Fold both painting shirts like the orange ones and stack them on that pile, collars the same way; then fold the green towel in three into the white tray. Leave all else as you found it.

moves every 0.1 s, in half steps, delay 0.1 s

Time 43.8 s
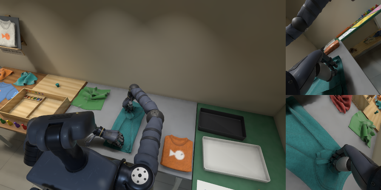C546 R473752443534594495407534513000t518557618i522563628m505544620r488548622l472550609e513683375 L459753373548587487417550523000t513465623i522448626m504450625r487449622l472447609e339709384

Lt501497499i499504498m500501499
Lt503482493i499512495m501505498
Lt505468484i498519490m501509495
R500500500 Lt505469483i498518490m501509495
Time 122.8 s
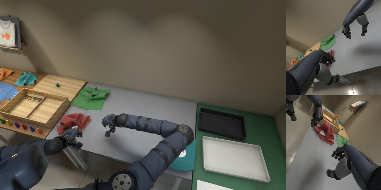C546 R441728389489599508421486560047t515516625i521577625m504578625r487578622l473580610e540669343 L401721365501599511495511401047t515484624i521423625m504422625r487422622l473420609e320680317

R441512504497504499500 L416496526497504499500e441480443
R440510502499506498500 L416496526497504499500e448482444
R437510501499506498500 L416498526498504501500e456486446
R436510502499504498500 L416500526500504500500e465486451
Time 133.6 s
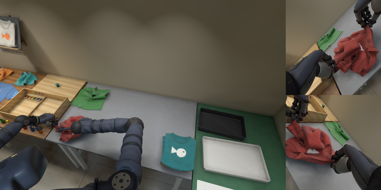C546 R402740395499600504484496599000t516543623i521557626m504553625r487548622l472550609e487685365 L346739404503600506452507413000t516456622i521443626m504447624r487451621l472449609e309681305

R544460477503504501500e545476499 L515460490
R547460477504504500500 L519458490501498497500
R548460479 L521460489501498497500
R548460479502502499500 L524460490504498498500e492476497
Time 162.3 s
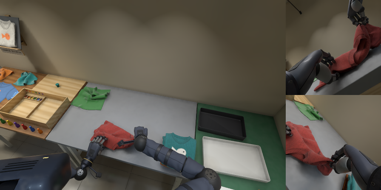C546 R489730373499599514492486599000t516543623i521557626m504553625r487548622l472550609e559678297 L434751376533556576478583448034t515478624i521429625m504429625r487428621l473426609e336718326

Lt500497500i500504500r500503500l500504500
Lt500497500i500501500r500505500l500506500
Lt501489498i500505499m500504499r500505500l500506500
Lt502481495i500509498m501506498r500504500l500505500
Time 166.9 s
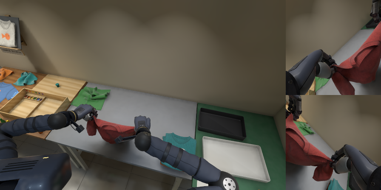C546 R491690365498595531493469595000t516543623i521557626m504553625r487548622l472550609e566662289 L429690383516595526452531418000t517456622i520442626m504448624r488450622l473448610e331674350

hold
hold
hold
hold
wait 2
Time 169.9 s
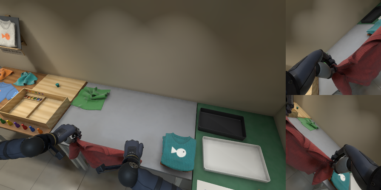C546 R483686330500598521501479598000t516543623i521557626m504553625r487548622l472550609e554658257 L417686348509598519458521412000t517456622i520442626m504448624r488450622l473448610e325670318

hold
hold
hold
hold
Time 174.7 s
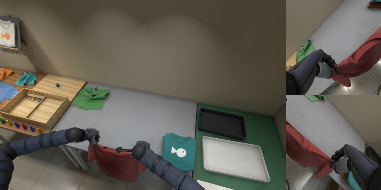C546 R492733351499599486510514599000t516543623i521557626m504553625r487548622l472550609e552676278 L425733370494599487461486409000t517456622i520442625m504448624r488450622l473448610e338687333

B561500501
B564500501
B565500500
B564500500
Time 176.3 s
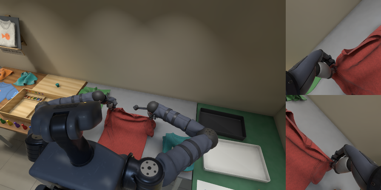C546 R509733412499599486509514599000t516543623i521557626m504553625r487548622l472550609e570676342 L442733431494599487461486409000t517456622i520442625m504448624r488450622l473448610e356687396

hold
hold
hold
hold
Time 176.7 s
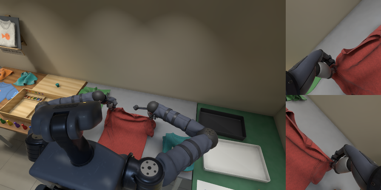C546 R509733412499599486509514599000t516543623i521557626m504553625r487548622l472550609e570676342 L442733431494599487461486409000t517456622i520442625m504448624r488450622l473448610e356687396

hold
hold
hold
hold
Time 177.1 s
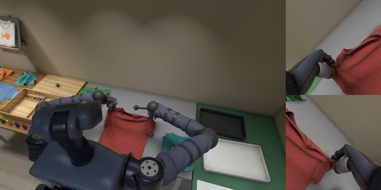C546 R509733412499599486509514599000t516543623i521557626m504553625r487548622l472550609e570676342 L442733431494599487461486409000t517456622i520442625m504448624r488450622l473448610e356687396

hold
hold
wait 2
R498502510500498500500 L508502507498502501500
R495504521498496501500 L516504514498506501500
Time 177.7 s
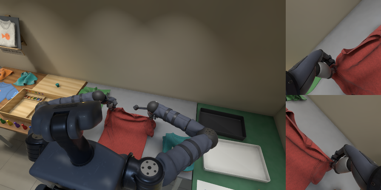C546 R509733412499599486509514599000t516543623i521557626m504553625r487548622l472550609e570676342 L442734431494599487461486409000t517456622i520442625m504448624r488450622l473448610e356687396

R494506528496494500500 L522506520498508501500
R495508534496492500500 L525510525496508502500
R497512538496492500500 L527512529496508502500
R501516540496492500500 L528514531496508502500
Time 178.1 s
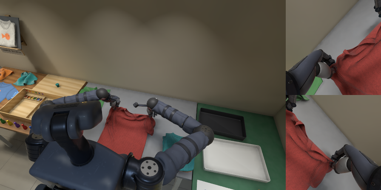C546 R508735419499599483504517598000t516543623i521557626m504553625r487548622l472550609e567677346 L447735436492599485456483412000t517456622i520442625m504448624r488450622l473448610e361688398

R504518538497494499500 L527518529496508502500
R503520535498494501500 L524522528496508502500
R504520529498494501500 L520520525498508501500
R506518524498496501500 L516516521498506501500
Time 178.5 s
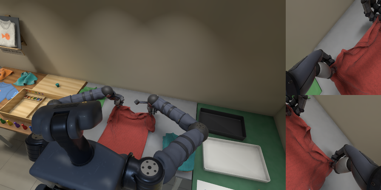C546 R509739427500598480499520598000t516543623i521557626m504553625r487548622l472550609e562678351 L452740442490598482451480416000t517456622i520442625m504448624r488450622l473448610e369689401

R502510512 L508508511
L502502504
R500498500
hold
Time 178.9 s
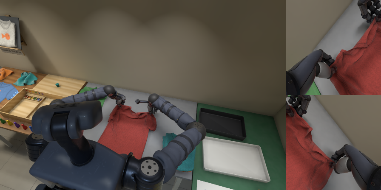C546 R509741429500598479497521598000t516543623i521557626m504553625r487548622l472550609e560679353 L454741445489598482449479417000t517456622i520442625m504448624r488450622l473448610e372690402

hold
hold
hold
hold
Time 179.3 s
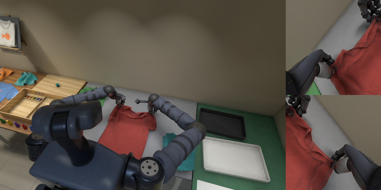C546 R509741430500598479498521598000t516543623i521557626m504553625r487548622l472550609e560679353 L454741445489598482449479417000t517456622i520442625m504448624r488450622l473448610e372690402

hold
hold
hold
hold
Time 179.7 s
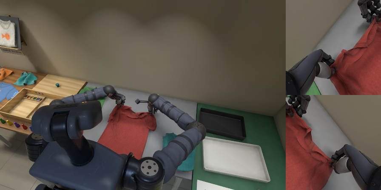C546 R509741429500598480498520598000t516543623i521557626m504553625r487548622l472550609e560679352 L454741445489598482449479417000t517456622i520442625m504448624r488450622l473448610e372690402

hold
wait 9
R508488503495500498500 L503500505496500502500
R516476505490502498500 L503498510493500504500
R522468507487504500500 L503498514491498505500
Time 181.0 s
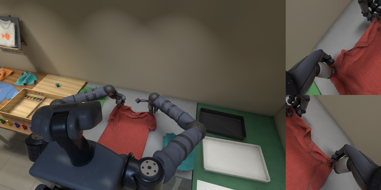C546 R510739430501597477498523597000t516543623i521557626m504553625r487548622l472550609e560679353 L454741445488597480449477417000t517456622i520442625m504448624r488450622l473448610e372690402

R524464508485504501500 L505498518490496507500
R527458508484504499500e492468515 L503496519489496508500
R527460508484504499500 L504496516488498507500
R524464508485504501500 L503498514491498505500
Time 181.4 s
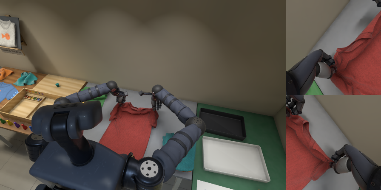C546 R516731431500594466501534594000t516543623i521557626m504553625r487548622l472550609e559674355 L454741449484595472453467418000t517456622i520442625m504448624r488450622l473448610e378688404

R517472507489502501500 L502498512494498506500
R509484504493500499500 L501498506
R504496500497500499500
L500500500500500500500
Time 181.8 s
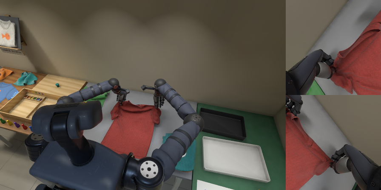C546 R519726432499591459502541591000t516543623i521557626m504553625r487548622l472550609e557670358 L455740451481593468454463419000t517456622i520442625m504448624r488450622l473448610e383687405

hold
hold
R500500500
hold
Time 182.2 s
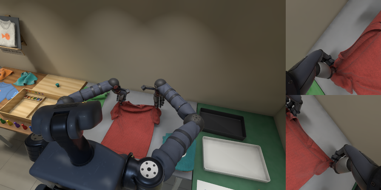C546 R519726432499591459502541591000t516543623i521557626m504553625r487548622l472550609e557670358 L455740451481593468454463419000t517456622i520442625m504448624r488450622l473448610e383687405

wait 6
R501506502 L499500503
R502514504
R503522505 L502502504
R502522508 L503502505
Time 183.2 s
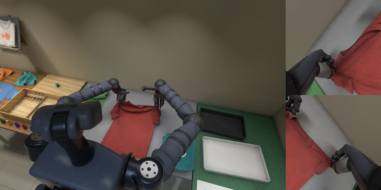C546 R519729433499591459502541591000t516543623i521557626m504553625r487548622l472550609e556671358 L455741451482593467455463419000t517456622i520442625m504448624r488450622l473448610e383687405

R501522511 L502502508
R499524512 L501504511
R489522517 L499506514498500501500
R478520523498500501500 L498506517
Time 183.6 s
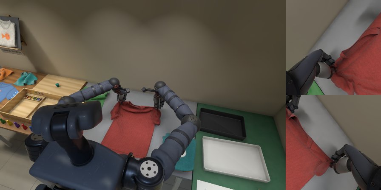C546 R520734435499591459502541591000t516543623i521557626m504553625r487548622l472550609e554674359 L455741453481593467454462419000t517456622i520442625m504448624r488450622l473448610e385687406

R469520528 L496506518
R465520528 L494508519498500501500
R468518526499500498500 L494508519
R473518526497500499500 L496506518498500501500
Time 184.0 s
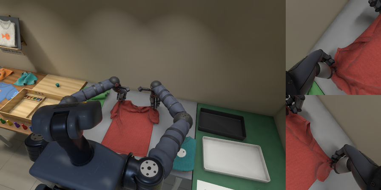C546 R513738441499591458502542591000t516543623i521557626m504553625r487548622l472550609e546676365 L454743457481592466455461420000t517456622i520442625m504448624r488450622l473448610e388687406

R476518524 L497506515
R477518521 L497506515
R483516518500500500500 L496504514
R485512515 L496502509498500501500
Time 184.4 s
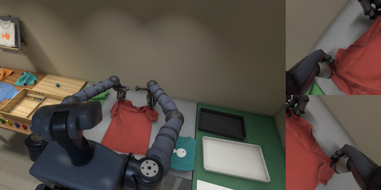C546 R507742446499590457502543590000t516543623i521557626m504553625r487548622l472550609e537678370 L453745461480592465455460420000t517456622i520442625m504448624r488450622l473448610e391686406

R490506507 L498502505
R496502502
hold
hold
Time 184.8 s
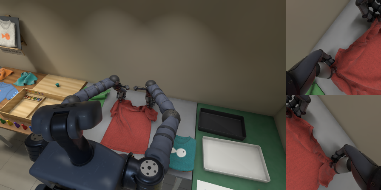C546 R506744447499590456502544590000t516543623i521557626m504553625r487548622l472550609e533679371 L453745462480591464455459421000t517456622i520442625m504448624r488450622l473448610e392686406

hold
R500508500e499502503 L499508498e496502502
R500524500e499516503 L499524498e496518502
R500534500e500534500 L500536500e498534501
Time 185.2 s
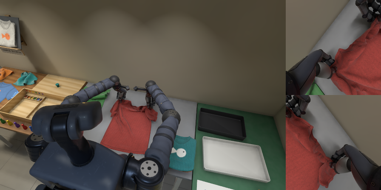C546 R506745447499590456502544590000t516543623i521557626m504553625r487548622l472550609e533679372 L453746462480591464455459421000t517456622i520442625m504448624r488450622l473448610e392686406

R500538500e500538500 L501538502e500540500
R500530500e500530500 L503528501e500532500
R502514499e501516502 L502514499
R502500499
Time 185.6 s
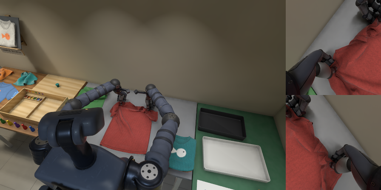C546 R506753447499590456502544590000t516543623i521557626m504553625r487548622l472550609e533686372 L453754462480591464455459421000t517456622i520442625m504448624r488450622l473448610e392694406

hold
hold
hold
R508502503500502500500 L502500504
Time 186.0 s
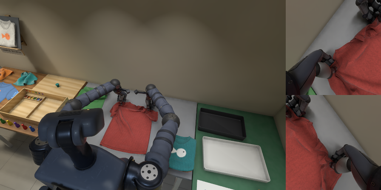C546 R506752447499590457502543590000t516543623i521557626m504553625r487548622l472550609e533686371 L453754462480591464455459421000t517456622i520442625m504448624r488450622l473448610e392694406

R518502504 L505500509502498499500
R524500508500502500500 L507498512
R530502509502504499500 L506500515503498501500
R532502510502504499500 L507500517503496501500
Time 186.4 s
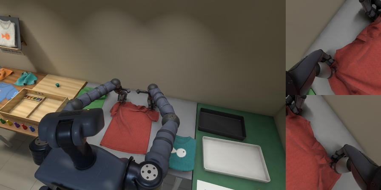C546 R510753449498590457504543590000t516543623i521557626m504553625r487548622l472550609e533687372 L454754464481592465456460420000t517456622i520442625m504448624r488450622l473448610e394694407

R536502508502504499500 L509500518502496499500
R537502510502504499500 L509498518502496499500
R537502510502504499500 L509500518502496499500
R532502510 L508500519502496499500
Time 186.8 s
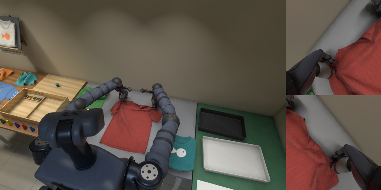C546 R518753451497591458507542590000t516543623i521557626m504553625r487548622l472550609e533687372 L456754468482592465458461418000t517456622i520442625m504448624r488450622l473448610e399693407

R530502509502504499500 L508500516
R524500508 L507500512503498501500
R521500505 L506498511
R511500503 L501498506502498499500
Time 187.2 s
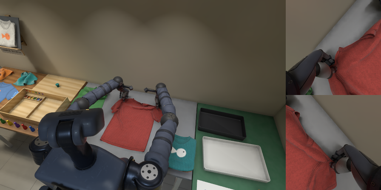C546 R524753453497591459509541591000t516543623i521557626m504553625r487548622l472550609e531687372 L457754471483592466460462417000t517456622i520442625m504448624r488450622l473448610e404692406

L501500502
hold
hold
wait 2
R502500499501502502500
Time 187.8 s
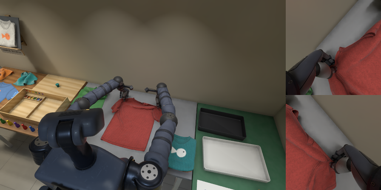C546 R525754453497591459509541591000t516543623i521557626m504553625r487548622l472550609e530687373 L458754472484593466460463416000t517456622i520442625m504448624r488450622l473448610e405692406

hold
R500500500500500500500
hold
hold
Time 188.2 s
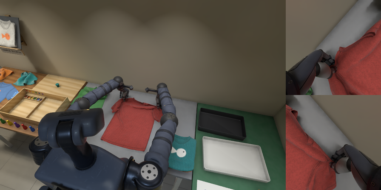C546 R525754453496591459509541591000t516543623i521557626m504553625r487548622l472550609e531687372 L458754472484593466460463416000t517456622i520442625m504448624r488450622l473448610e405692406

hold
Rt501511495i500489496m500498498r500503500l499503500 Lt500490496i500510497m500501499r500497500l499498500
Rt500497499i500500498m500507500r500508500l498511501 Lt499504500i500500499m500492500r500491500l498491500
Rt499484501i500511499m500514500r500518500l499517500 Lt499517502i500490500m500486501r500487500l499484500
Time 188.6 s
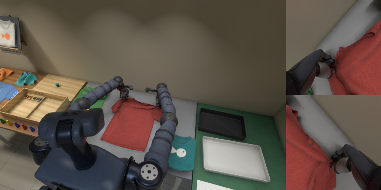C546 R525754453496591459509541591000t517542623i521556626m504553625r487550622l472551609e531687372 L458754472484593466460463416000t517456622i521442626m504448624r488449621l472447609e405692406

Rt498481502i500514500m500515501r500514500l501518500 Lt498520502i500488500m500485501r500484500l500484500
Rt499484502r501509499 Li500489501m500489501r500488500
Rt500493501i500505500r500507500l501506499 Lr500492500l501494500
Lt500502500i500499500r500497500
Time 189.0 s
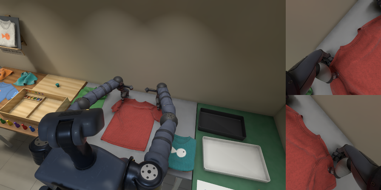C546 R525754453496591459509541591030t515524624i521570626m504569625r488565621l472571610e531687372 L458754472484593466460463416030t515475624i521430626m504431625r488431621l472430610e405692406

Rr500504500
Rl500501500
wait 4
R500498500
hold
hold
R498500501509500500500 L500500500507500496500
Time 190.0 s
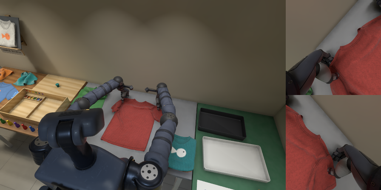C546 R525753453496591459509541591032t515523625i521570625m504570625r488570621l472572609e531687372 L458754472484593466460463416031t515477624i521430626m504430626r488430621l472428610e405692406

R496500502517500498500 L501500502514500493500
R496500502523500497500 L500500504518500491500
R494500506528500497500 L503498505521500489500
R496502509530500498500e547502473 L505500509524500490500
